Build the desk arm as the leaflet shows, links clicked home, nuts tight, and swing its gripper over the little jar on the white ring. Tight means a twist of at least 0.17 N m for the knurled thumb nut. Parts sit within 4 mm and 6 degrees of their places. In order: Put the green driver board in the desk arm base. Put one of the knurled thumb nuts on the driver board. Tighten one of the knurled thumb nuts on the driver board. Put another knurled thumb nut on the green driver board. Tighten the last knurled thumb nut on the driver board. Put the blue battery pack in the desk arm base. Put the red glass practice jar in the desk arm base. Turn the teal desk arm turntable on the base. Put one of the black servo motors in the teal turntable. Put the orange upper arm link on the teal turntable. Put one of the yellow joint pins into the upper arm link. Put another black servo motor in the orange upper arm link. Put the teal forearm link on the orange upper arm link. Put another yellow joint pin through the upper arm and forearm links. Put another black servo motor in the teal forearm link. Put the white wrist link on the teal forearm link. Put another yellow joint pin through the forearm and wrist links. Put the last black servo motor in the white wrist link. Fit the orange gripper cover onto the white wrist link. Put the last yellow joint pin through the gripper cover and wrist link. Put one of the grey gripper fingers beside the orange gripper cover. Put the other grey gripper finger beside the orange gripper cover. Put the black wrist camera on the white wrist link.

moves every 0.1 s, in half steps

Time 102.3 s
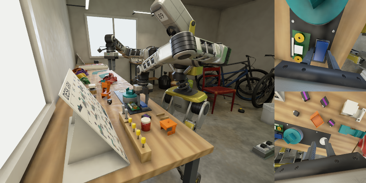C518 R452537491501600500424500565030e477508553 L507582432499600500593501536049e541497376

hold
hold
R502494496500498500500 L502492499
R508476484500496500500 L504470495500496500500
R517466464500492500500 L511448481500490500500
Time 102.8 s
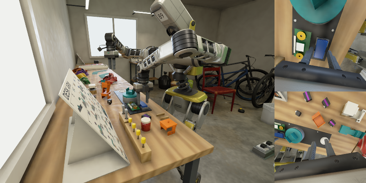C518 R453534488500600500423501564030e476508551 L508578431499600500592501539047e542495375

R533474434500486500500 L531438458502484499500
R546488409500482500500 L548436435502476499500
R550502395500480500500 L559438419500472500500
R552512391500478500537 L567442413499468498500
R553518393500478500500e471444424 L570444410499466498500e612462439
